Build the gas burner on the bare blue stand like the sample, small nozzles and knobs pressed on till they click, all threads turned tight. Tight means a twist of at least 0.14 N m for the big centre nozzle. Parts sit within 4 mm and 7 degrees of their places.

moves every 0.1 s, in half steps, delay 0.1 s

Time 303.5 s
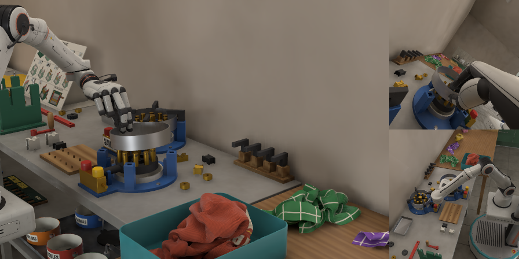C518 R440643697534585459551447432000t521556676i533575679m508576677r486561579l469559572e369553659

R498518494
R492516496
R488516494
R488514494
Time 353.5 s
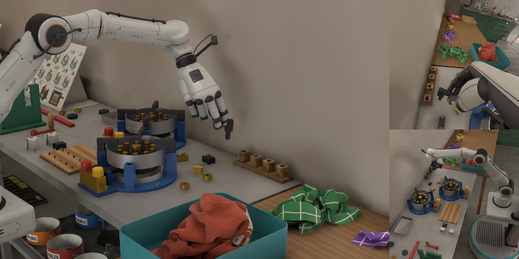C518 R512634688527593524525517405008t521552676i534581678m509581678r486560579l469560572e399555640

R462474480511526502500
R460474482511528502500
R460474482511528502500
R460474482510530500500
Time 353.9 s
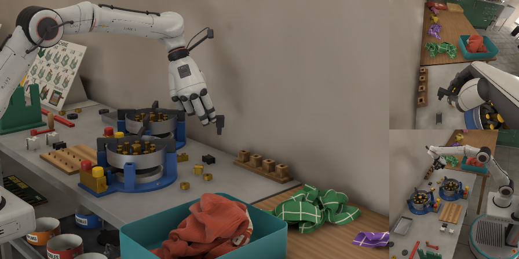C518 R504628684531591526506526404008t521552676i534581678m509581678r486560579l469560572e394550636

R457474481507530500500
R457476481507530500500
R457482481507532500500
R456488482504534499500
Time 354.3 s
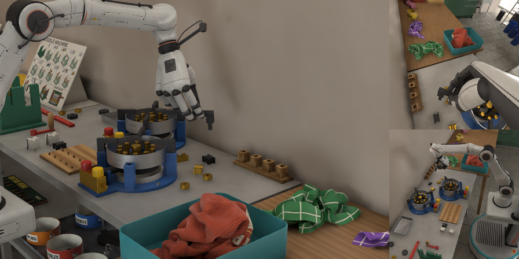C518 R495623680538589524484532407008t521552676i534581678m509581678r486560579l469560572e390546633

R454494483501536502500
R456498482500536503500
R457498484497536502500
R458498486495536503500
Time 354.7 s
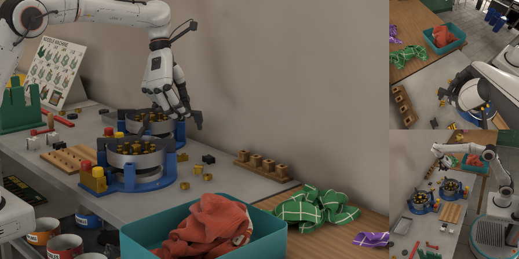C518 R486622676543589515460533414008t521552676i534581678m509581678r486560579l469560572e387544633

R458498486495538506500
R460500484495538506500
R460500484495536506500
R461500486495536506500
